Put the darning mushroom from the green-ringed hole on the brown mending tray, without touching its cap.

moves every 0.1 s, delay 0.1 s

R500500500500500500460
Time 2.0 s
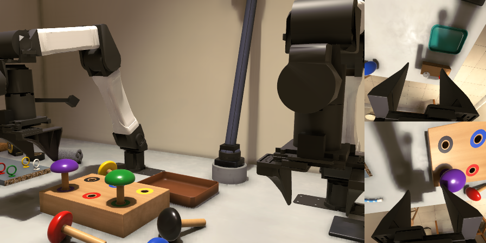C507 R420547439501600501587500451075 L550546367501600502587500451075

R502494499499497501460
R506485497497493504460
R513478492495486508480
R521473487494478511500
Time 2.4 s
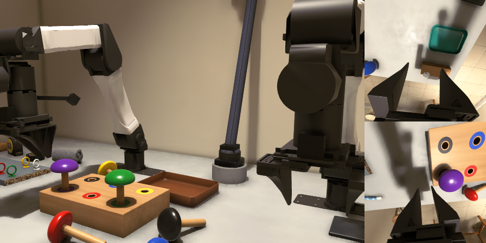C507 R422545439499600500590501455027 L550546367501600502587500451075

R528474485494473514500
R531478486495472515500
R534482487497471515500
R535486489499471515500
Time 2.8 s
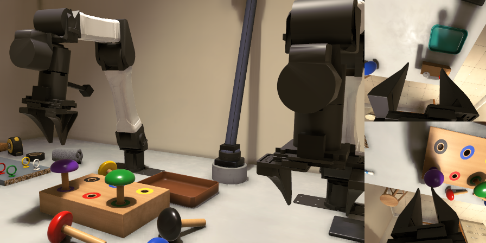C507 R433536433484598489598515487027 L550546367501600502587500451075

R535489490500471515500
R534491490501471515500
R534492490501471515500
R534494490502471515500
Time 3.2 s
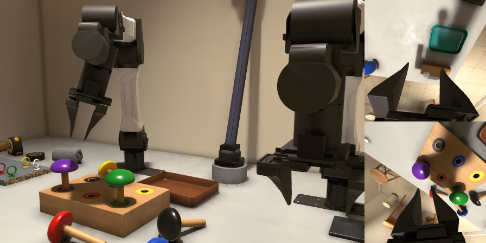C507 R446533429471594481592533524027 L550546367501600502587500451075

R534497491504472515500
R533500490506472515500
R532502490507472516500
R532504491508473516500
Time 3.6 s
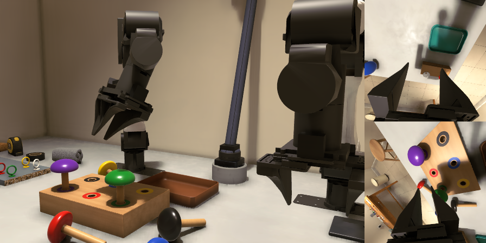C507 R459532426462589473569546555027 L550546367501600502587500451075

R531506491509473517500
R530507491511474517500
R529509491512475518500
R529510491513475518500
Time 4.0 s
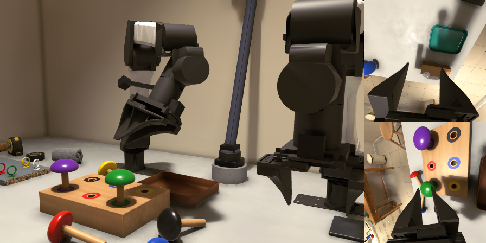C507 R470533423454583469536549579027 L550546367501600502587500451075

R529512491514476518500
R527515490515477518500
R524519489516478518500
R522522488517479518500
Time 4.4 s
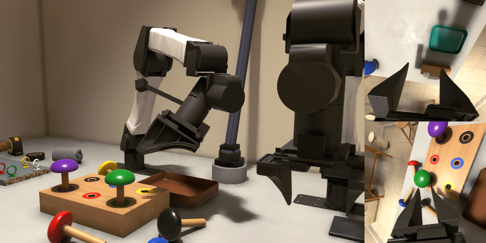C507 R482540419444576468494535593027 L550546367501600502587500451075

R518524489518482517500
R513525490517485516500
R505523492515490513500
R497519493512494510500
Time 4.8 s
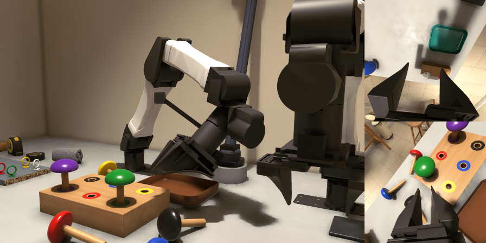C507 R486548416436571471472514595027 L550546367501600502587500451075

R495513495508497506500
R495508497504499504500
R496504498
hold
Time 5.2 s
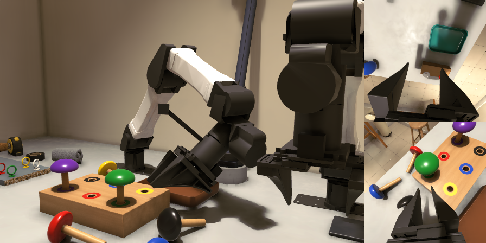C507 R485552415432569475469503595027 L550546367501600502587500451075

R498500499
hold
R498501499
R494505499500502500500
R488510499500505500500
R482515499500509499500
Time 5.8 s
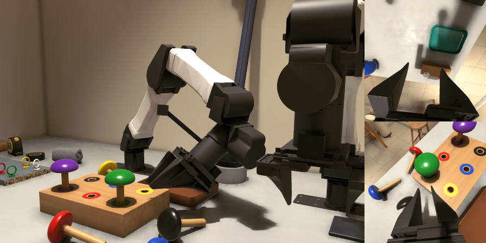C507 R484553414432569476470504595027 L550546367501600502587500451075

R479517499500511499500
R479514498500510499500
R481508497499507500500
R484504496
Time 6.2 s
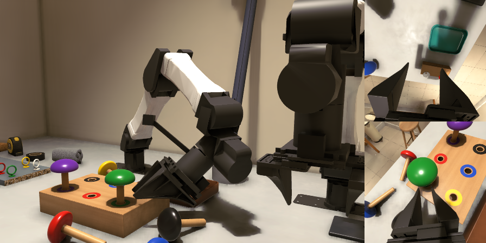C507 R476558414430569484482504598027 L550546367501600502587500451075

R487504497
R489504498
R492501499499500500500
R494498498
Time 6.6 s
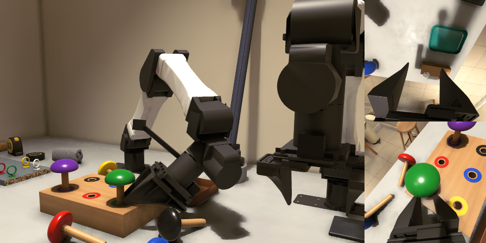C507 R472560413429569486483504599027 L550546367501600502587500451075

hold
R498498499
hold
R498497499
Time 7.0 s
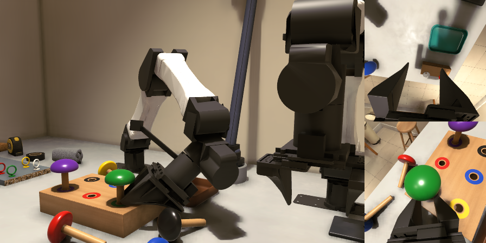C507 R471560413429569485484504599027 L550546367501600502587500451075

hold
R499497499499500500473
hold
hold
hold
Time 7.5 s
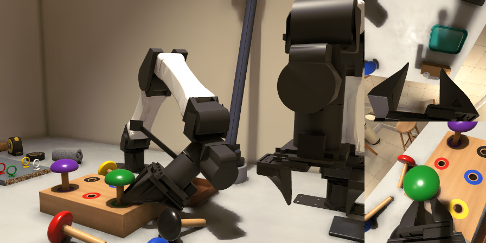C507 R471560413429569486484504599013 L550546367501600502587500451075

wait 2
R499493498
R499487499499500500500
R499480499
R499473499
R500467500
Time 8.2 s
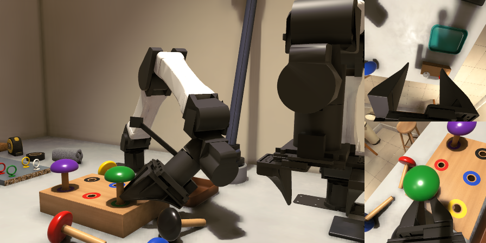C507 R471557413429569486484504599013 L550546367501600502587500451075

R501465503499500498500
R508467512496501490500
R517472522493501481500
R522479530492502474500
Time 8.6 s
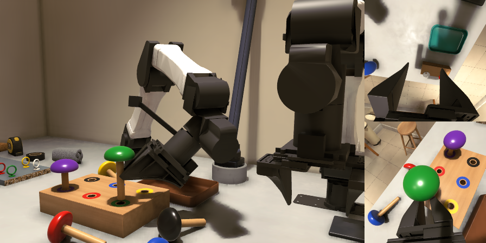C507 R472547414432572485484506599013 L550546367501600502587500451075

R521487534492503472500
R520495534494504471500
R520500535495504471500
R521504535496504471500
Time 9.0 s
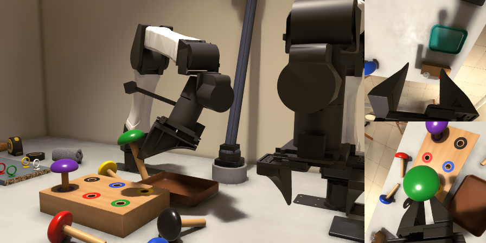C507 R480541426460589480493519598013 L550546367501600502587500451075

R521507535497505471500
R521509533498506471500
R522511532499506470500
R522513532500506470500
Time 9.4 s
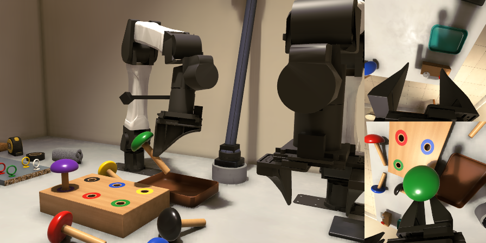C507 R487544439495598478507522597013 L550546367501600502587500451075

R522515532502506471500
R521516530504506474500
R520517527505505477500
R516517522505504481500
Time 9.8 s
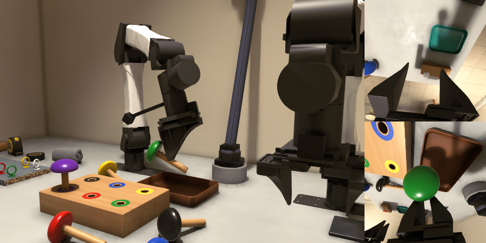C507 R496551452533593482523511597013 L550546367501600502587500451075

R511515518504503486500
R507511511503502492500
R504507506502501496500
hold
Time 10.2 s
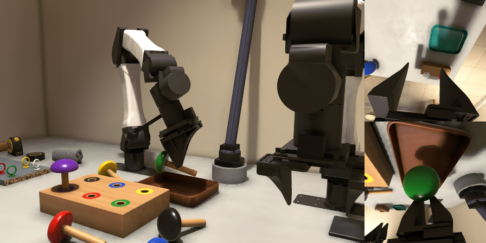C507 R500556459546588486527501596013 L550546367501600502587500451075

hold
hold
R501508501
R501516502501500500500
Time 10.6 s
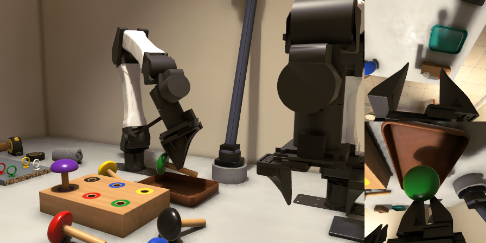C507 R500557459546588486527501596013 L550546367501600502587500451075

R501522503
R502523502
R501520501
R501516501
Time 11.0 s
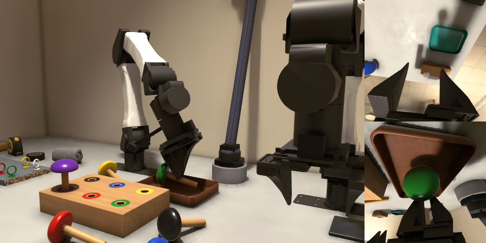C507 R500565460546588487527500596013 L550546367501600502587500451075

R501511500
R500508500
R499507501
hold
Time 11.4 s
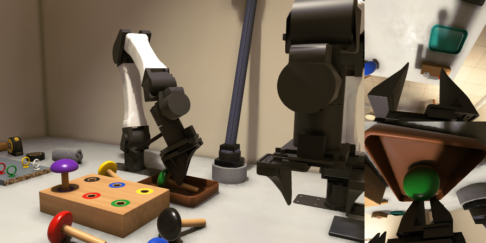C507 R501567459547587486527501596013 L550546367501600502587500451075

hold
R498507504502500502524
hold
hold
hold
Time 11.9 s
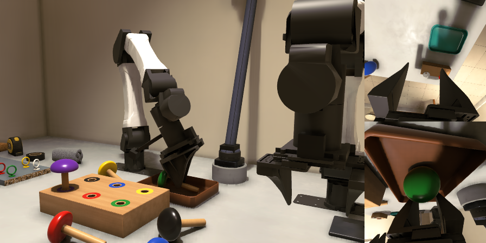C507 R501568459547587486527501596037 L550546367501600502587500451075

R499498503
R501488503
R504472501500500501500
R507454498
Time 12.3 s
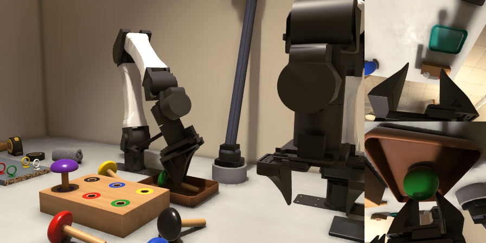C507 R501564460546588488527500596037 L550546367501600502587500451075

R507448497
R505455498
R502470500
hold
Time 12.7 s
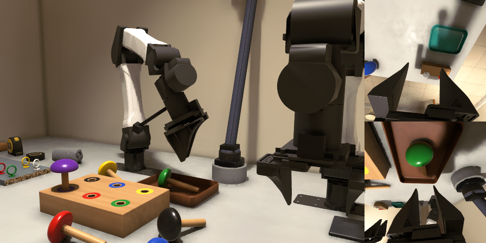C507 R503549459546588487526501596037 L550546367501600502587500451075

R500494501
hold
hold
hold
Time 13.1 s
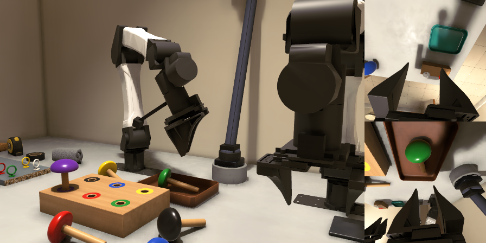C507 R503547459546588487526500596037 L550546367501600502587500451075

hold
hold
hold
hold
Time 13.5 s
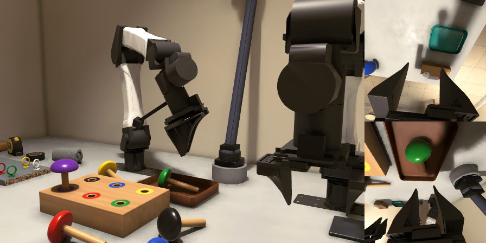C507 R503547459546588487526500596037 L550546367501600502587500451075

hold
hold
hold
hold
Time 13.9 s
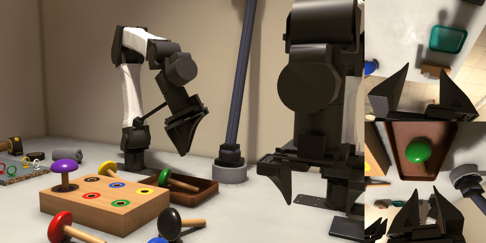C507 R503547459546588487526500596037 L550546367501600502587500451075

done
